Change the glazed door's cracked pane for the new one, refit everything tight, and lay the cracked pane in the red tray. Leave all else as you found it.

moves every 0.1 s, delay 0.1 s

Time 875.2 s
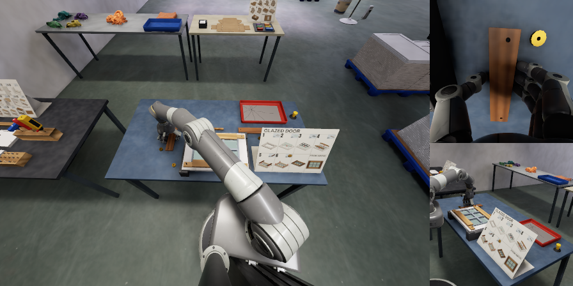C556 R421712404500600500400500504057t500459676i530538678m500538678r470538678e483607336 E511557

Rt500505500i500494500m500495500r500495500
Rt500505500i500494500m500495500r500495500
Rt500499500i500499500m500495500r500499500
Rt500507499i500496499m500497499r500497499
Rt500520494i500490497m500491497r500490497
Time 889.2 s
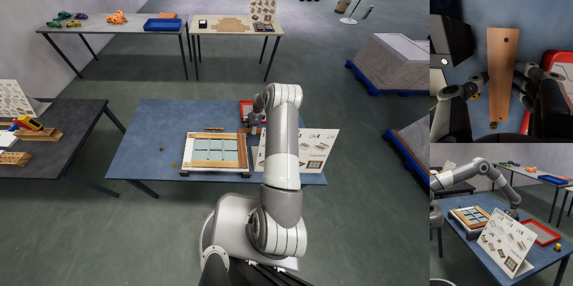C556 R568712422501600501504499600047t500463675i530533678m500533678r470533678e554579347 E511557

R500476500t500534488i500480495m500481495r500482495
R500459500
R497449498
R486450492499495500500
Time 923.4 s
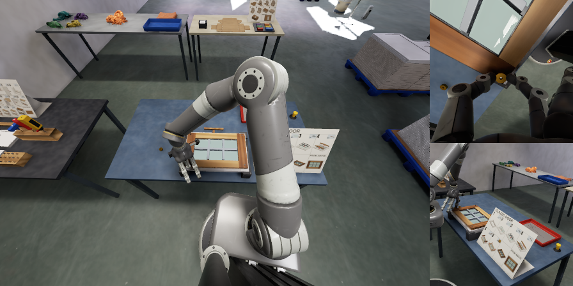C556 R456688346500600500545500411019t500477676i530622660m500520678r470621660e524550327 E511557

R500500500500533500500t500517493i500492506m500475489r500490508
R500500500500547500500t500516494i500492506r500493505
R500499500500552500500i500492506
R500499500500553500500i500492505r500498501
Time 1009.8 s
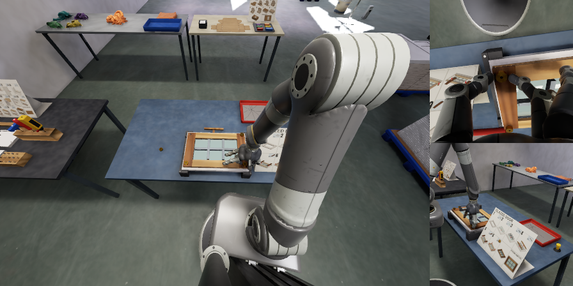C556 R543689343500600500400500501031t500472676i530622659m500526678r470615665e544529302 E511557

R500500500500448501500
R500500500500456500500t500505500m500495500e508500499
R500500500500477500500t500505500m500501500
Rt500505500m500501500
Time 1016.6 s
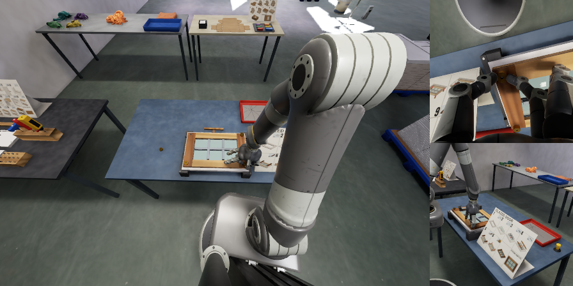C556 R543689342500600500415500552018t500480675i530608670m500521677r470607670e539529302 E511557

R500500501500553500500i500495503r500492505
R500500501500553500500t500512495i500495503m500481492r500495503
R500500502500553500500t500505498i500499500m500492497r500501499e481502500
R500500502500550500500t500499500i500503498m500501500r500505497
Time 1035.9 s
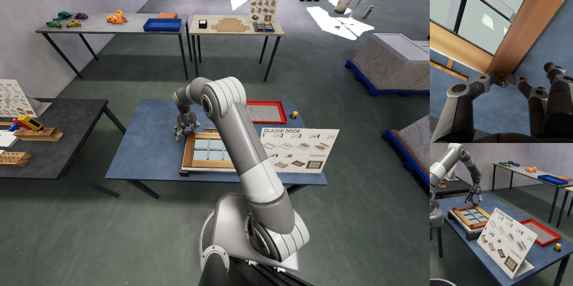C556 R458688400499600500402499478018t500478675i530595676m500519678r470595676e500563329 E511557

R502500499499554500500
R501501499499554500500
R501501499500553500500
R501500499500553500500
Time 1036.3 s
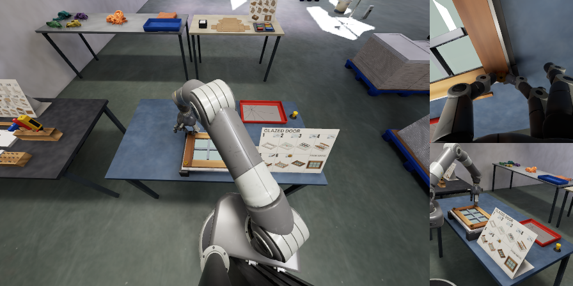C556 R458688400500600500418500558018t500478675i530595676m500519678r470595676e494564325 E511557

R501500499500553500500
R501501499499554500500e481505489
R501500499499554500500
R500501499500553499500
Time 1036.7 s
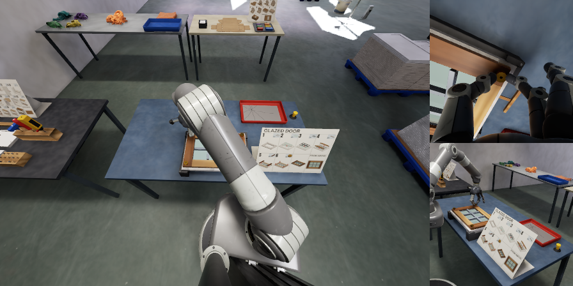C556 R459688400499600500488500599018t500478675i530595676m500519678r470595676e486566321 E511557

R500501499500553499500
R500500499500553500500
R500501499500553500500
R500500500500553500500
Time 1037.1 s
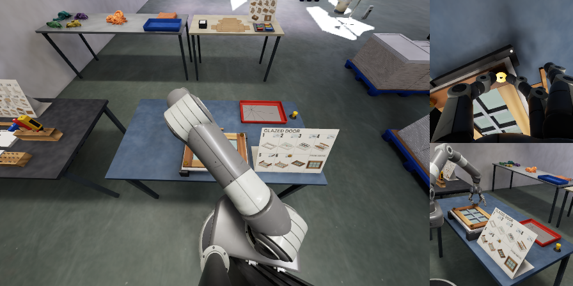C556 R459688400500600500566500575018t500478675i530595676m500519678r470595676e479569317 E511557

R500500500500553500500
R500501500500553500500e482514489
R500501500500553500500
R500501500500553499500t500510497m500483494
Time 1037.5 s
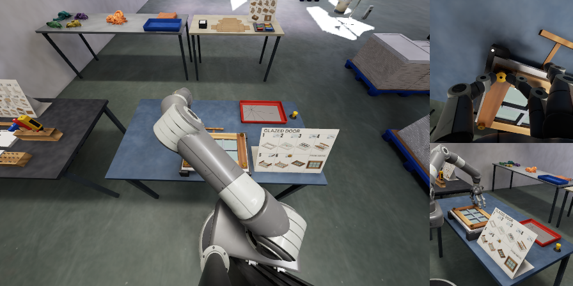C556 R458688400499600500600501502018t500478675i530595676m500519678r470595676e472575312 E511557

R501501500500553499500t500502499m500496499
R501500500500539500500t500499500m500501500
R501501501500498500500t500498500m500502500
R501501501500461500500t500497500m500503500
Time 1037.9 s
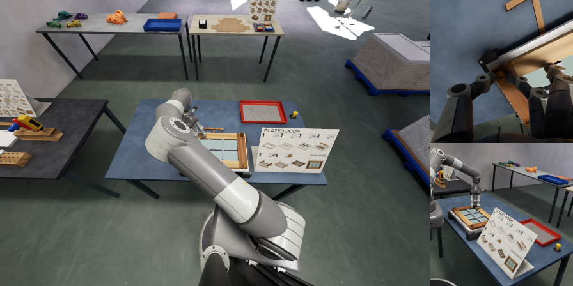C556 R459688400499600500582500443021t500476676i530595676m500520679r470595676e469578310 E511557

R501500500500447500500t500496500i500504498m500506500r500504498
R500499499500446500500t500495500i500515492r500515492e513487508
R500499500500447500500t500495500i500520488r500520489
R500500500500446500500t500499500i500519488r500519488
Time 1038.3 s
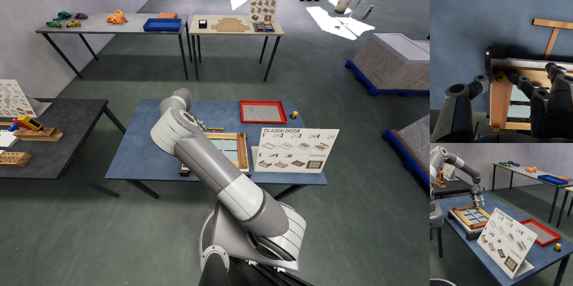C556 R458688400500600500598500519031t500472676i530604672m500526679r470604672e475573314 E511557

R501500500500446500500i500515489m500500499r500514489
R501499500500447501500i500510493r500510492
R500499500500448501500i500506495
R500500500500448500500r500504497
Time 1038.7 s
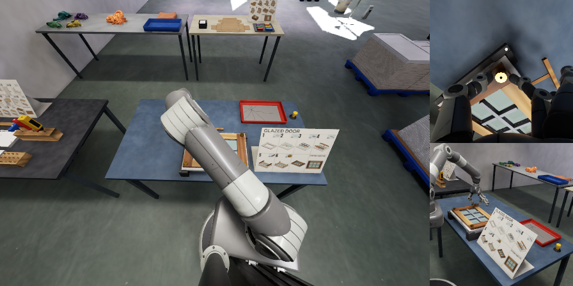C556 R459688400500600500551500586032t500471676i530623659m500526678r470622659e483568319 E511557

R500500500500447500500e513495508
R500499500500447500500i500501499
R501499499500447500500
R501500500500447500500
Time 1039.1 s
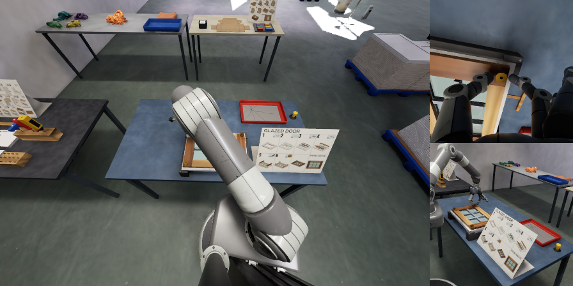C556 R458688400500600500471500596032t500471676i530624657m500526678r470624657e490565323 E511557

R500500500500447500500
R499500500500447500500
R500500500500448500500
R501499500500448500500
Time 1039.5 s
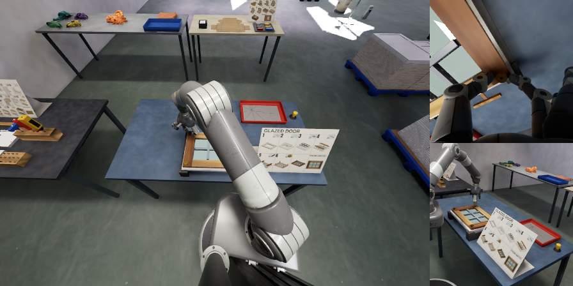C556 R458688400500600500410500543032t500471676i530624657m500526678r470624657e497564327 E511557

R501499500500447500500e513500508
R500500500500447500500
R500501500500447500500
R500500500500447500500t500505500m500495500
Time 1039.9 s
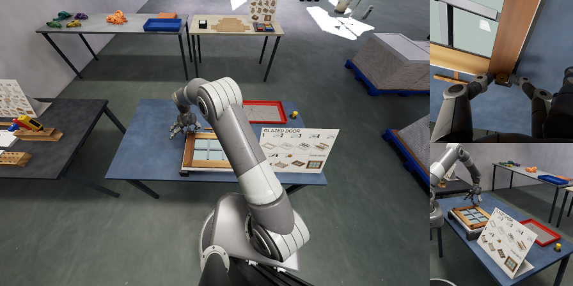C556 R458688400500600500408500462032t500471676i530624657m500526678r470624657e504564331 E511557

R500500500500448500500t500501500m500499500
R500500500500455500500t500505499i500498502m500493498r500498502
R500500500499475500500t500504500i500501500m500496500r500500499
R500499500499493500500m500497501r500500499
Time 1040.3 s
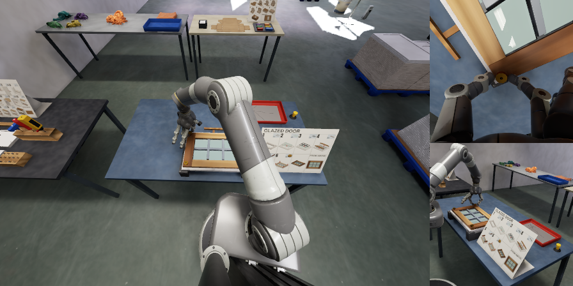C556 R459688400500600500456500410024t500474675i530624658m500522677r470624658e509565334 E511557

Rt500504500m500503501r500501499
Rt500503499i500499501m500494498r500500501
Rt500509497i500496503m500484494r500497503
R500500500500501500500t500514494i500492506m500476490r500493506
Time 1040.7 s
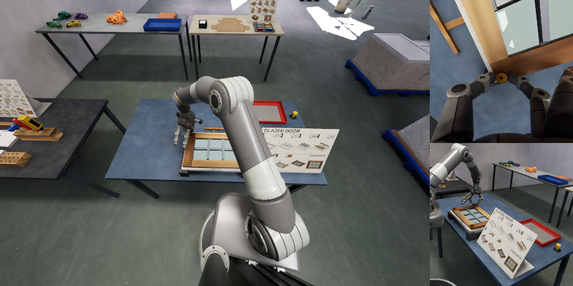C556 R458688400500600499458499409021t500477676i530624658m500521678r470624657e509565334 E511557

R501500500500517500500t500514494i500492506m500478491r500493506
R501500500500539500500t500516494i500492506m500478491r500492506
R500500500500550500500t500515495i500492505r500492506e484496489
R500500500500553500500i500492505r500492506
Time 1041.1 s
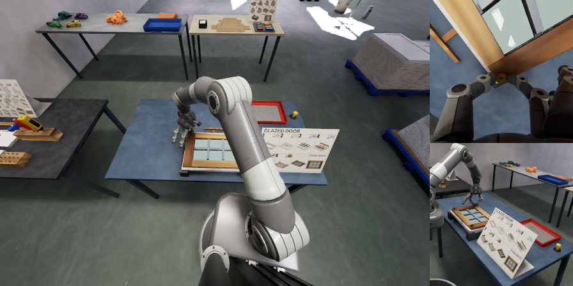C556 R458688400499600500426499433018t500478675i530614665m500520677r470616664e505564332 E511557

R500500500500554499500i500492505m500477491r500492505
R501500500500553499500i500492505r500492505
R501500500500553500500i500492505r500492505
R501500500500553500500i500492504r500492504
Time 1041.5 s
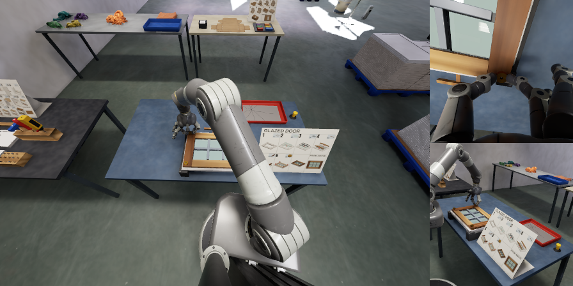C556 R459688400500600500400500510018t500479675i530604672m500520677r470606671e498564328 E511557

R501500500500553500500i500492504r500494503
R501500500500553500500
R501500500500553500500r500496502
R501500500500553500500e481505489
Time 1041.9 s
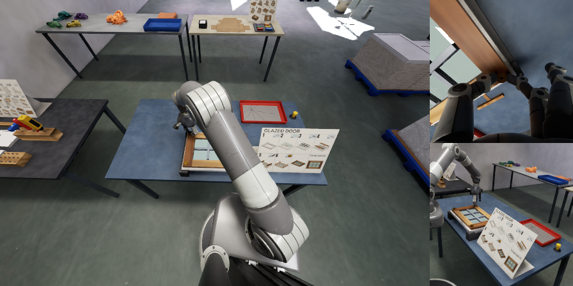C556 R458688400500600500440500580018t500479675i530596676m500520677r470599674e492565324 E511557

R501500500500553500500
R501500500500553500500
R501500500500553500500
R501500500500553499500
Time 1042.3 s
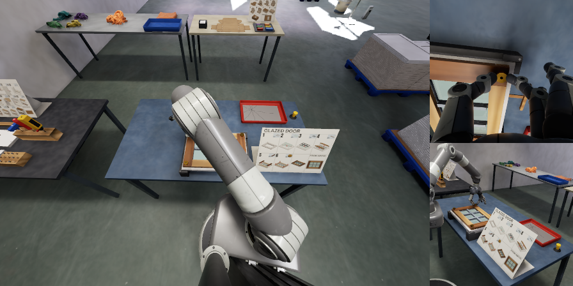C556 R458688400499600500519500598018t500479675i530595676m500520677r470596676e484567319 E511557

R501500500500553499500
R501501500500553500500
R501500499500553500500
R501500499500553500500e482512489
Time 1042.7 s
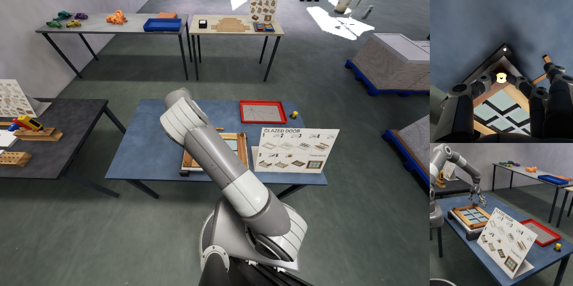C556 R458688400499600500586501552018t500479675i530595676m500520677r470596676e477571315 E511557

R501501499500553500500
R501501499500553499500t500513495m500480492r500499500
R501500500500553499500t500506498m500491497
R501501500500552500500t500499500m500501500r500501500
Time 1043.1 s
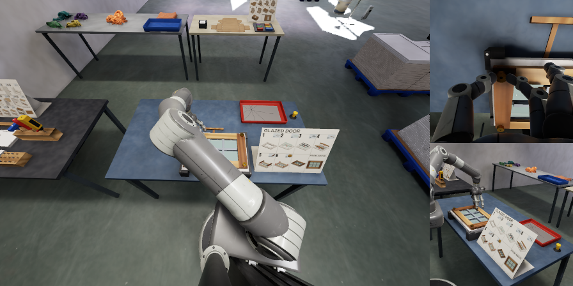C556 R458688400500600500596500471018t500478675i530595676m500519677r470595676e469577311 E511557

R501501499500520500500t500498500m500502500r500501500
R501500499500475500500t500497500m500503500
R501500500500452500500t500497500m500503500e511489507
R500500500500446500500
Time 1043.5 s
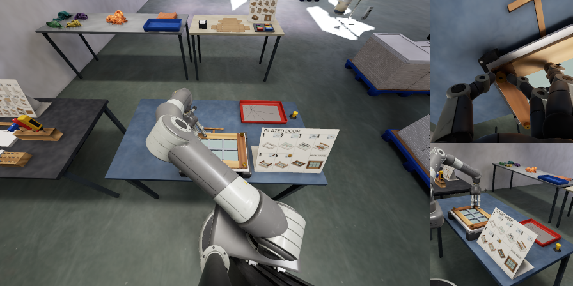C556 R459688400500600500594501467025t500475676i530595676m500522678r470596676e471576312 E511557

R499500499500446500500
R500499500500447500500t500499500i500505497m500501500r500505497
R500499500500447500500i500516491m500501500r500516491
R500500500500446500500i500517491m500502500r500520488
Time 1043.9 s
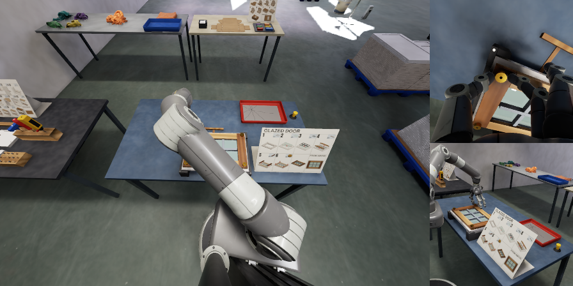C556 R458688400500600500588500548028t500473676i530598675m500524678r470599675e478570316 E511557

R500500500500447500500t500499500i500516490r500516489
R501499500500447500500i500514489r500512491
R500499500500447501500i500511491r500509492e515493509
R500500499499447500500i500508493r500507494
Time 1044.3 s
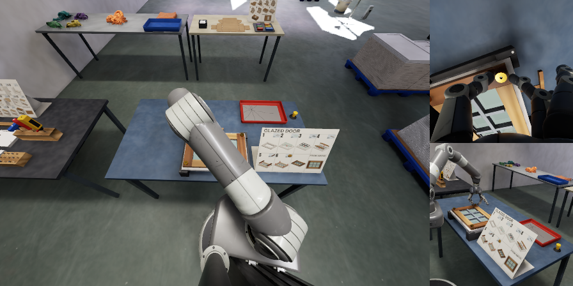C556 R459688400500600500523500597030t500472676i530618662m500526678r470619661e485566320 E511557

R500500499500447500500i500504497
R500499500500448500500
R501500500500447500500i500501499
R500500501500447500500
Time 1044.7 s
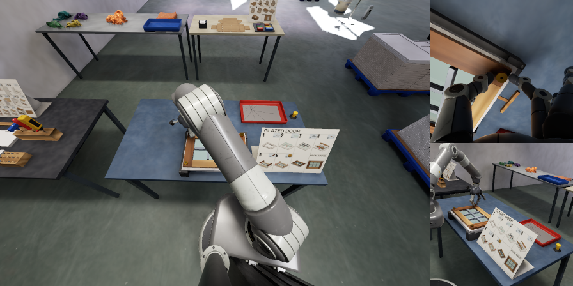C556 R458688400500600500443500582031t500472676i530624657m500526678r470624657e492564325 E511557

R500500500500448500500
R501499500500447500500
R501499500500447500500e513499508
R500500500500447500500
